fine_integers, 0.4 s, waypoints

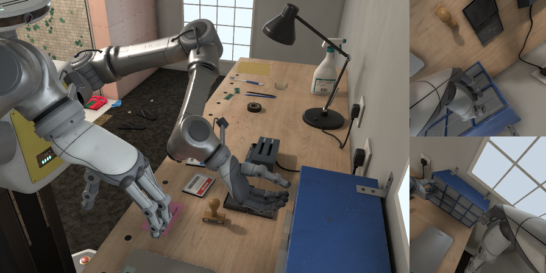R 539 -312 1222, 0 0 -100, 100 0 0, 104, tips 9 -10 133, 25 112 135, 7 113 135, -11 113 131. L 750 -25 1082, 100 0 0, 0 0 100, 17, tips 16 -35 134, 25 -68 135, 6 -68 135, -11 -67 131. Camera 771 -640 1585, -27 81 -53, 95 31 0
53880,-31235,122186,-22187,-22205,12,10370,876,-994,13308,2491,11222,13493,654,11266,13535,-1140,11305,13135,74987,-2461,108239,12075,12075,12096,1721,1593,-3468,13426,2474,-6790,13508,631,-6828,13498,-1112,-6712,13136

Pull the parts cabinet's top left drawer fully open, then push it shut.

53876,-31223,122191,-22193,-22216,10,10370,877,-993,13308,2491,11221,13493,655,11266,13535,-1140,11305,13136,76440,-2473,108261,12077,12055,12085,480,1735,-4124,13425,2476,-6122,13514,630,-6156,13504,-1111,-5876,13141
